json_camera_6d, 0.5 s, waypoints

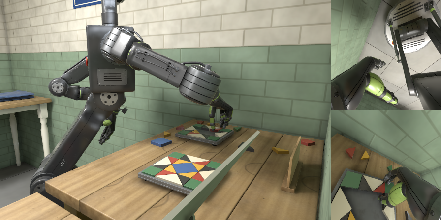R 227 68 1007, 0 98 21, 80 -12 59, 43, tips 15 18 125, 24 76 126, 6 76 125, -10 41 65, -22 39 60. L -355 128 1219, -78 54 -33, -29 -76 -58, 96, tips 15 12 123, 21 -106 124, 4 -106 125, -13 -107 122, -28 -104 102. Base. Camera 1135, 0 -98 -21
{"right": {"position": [0.227, 0.068, 1.007], "rotation": [-0.601, -0.163, 0.783, 0.799, -0.125, 0.588], "gripper": 0.043, "thumb": [0.015, 0.018, 0.125], "index": [0.024, 0.076, 0.126], "middle": [0.006, 0.076, 0.125], "ring": [-0.010, 0.041, 0.065], "little": [-0.022, 0.039, 0.060]}, "left": {"position": [-0.355, 0.128, 1.219], "rotation": [0.561, 0.357, -0.747, -0.285, -0.763, -0.579], "gripper": 0.096, "thumb": [0.015, 0.012, 0.123], "index": [0.021, -0.106, 0.124], "middle": [0.004, -0.106, 0.125], "ring": [-0.013, -0.107, 0.122], "little": [-0.028, -0.104, 0.102]}, "base": [0.000, 0.000, 0.000]}

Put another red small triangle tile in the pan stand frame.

{"right": {"position": [0.226, 0.058, 1.007], "rotation": [-0.601, -0.168, 0.782, 0.800, -0.119, 0.589], "gripper": 0.039, "thumb": [0.015, 0.023, 0.124], "index": [0.023, 0.074, 0.125], "middle": [0.006, 0.074, 0.124], "ring": [-0.010, 0.041, 0.065], "little": [-0.021, 0.039, 0.058]}, "left": {"position": [-0.355, 0.128, 1.219], "rotation": [0.561, 0.352, -0.749, -0.296, -0.760, -0.579], "gripper": 0.096, "thumb": [0.015, 0.012, 0.123], "index": [0.021, -0.106, 0.124], "middle": [0.004, -0.106, 0.125], "ring": [-0.013, -0.107, 0.122], "little": [-0.028, -0.104, 0.102]}, "base": [0.000, 0.000, 0.000]}
